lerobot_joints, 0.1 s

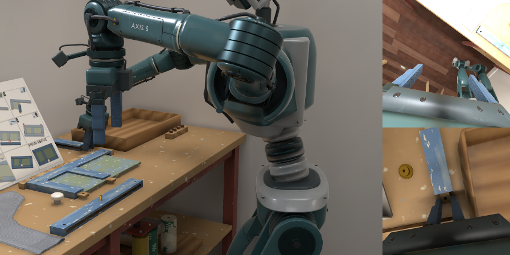R joints 83 45 -111 59 -91 53 -142, 602 -412 17, 24 -9 -97, -34 -94 0, 21. L joints 12 109 6 122 115 -95 32, 310 379 303, 0 0 -100, 0 -100 0, 110. Torso joints 417. Base. Camera 32 1378 583, 12 -96 -26, -99 -12 1
{"right_j1.pos": 83.3, "right_j2.pos": 45.3, "right_j3.pos": -110.6, "right_j4.pos": 59.3, "right_j5.pos": -90.7, "right_j6.pos": 53.5, "right_j7.pos": -142.4, "right_grip.pos": 19, "left_j1.pos": 12.0, "left_j2.pos": 108.6, "left_j3.pos": 6.1, "left_j4.pos": 121.9, "left_j5.pos": 115.3, "left_j6.pos": -95.4, "left_j7.pos": 32.1, "left_grip.pos": 100, "t1.pos": 417.1, "forward.pos": 0.0, "left.pos": 0.0, "turn_left.pos": 0.0}

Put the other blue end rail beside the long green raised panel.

{"right_j1.pos": 84.2, "right_j2.pos": 45.8, "right_j3.pos": -110.6, "right_j4.pos": 60.2, "right_j5.pos": -90.9, "right_j6.pos": 54.3, "right_j7.pos": -142.1, "right_grip.pos": 0, "left_j1.pos": 12.1, "left_j2.pos": 108.5, "left_j3.pos": 6.0, "left_j4.pos": 121.9, "left_j5.pos": 115.2, "left_j6.pos": -95.4, "left_j7.pos": 32.1, "left_grip.pos": 100, "t1.pos": 417.3, "forward.pos": -0.1, "left.pos": -0.1, "turn_left.pos": 0.0}
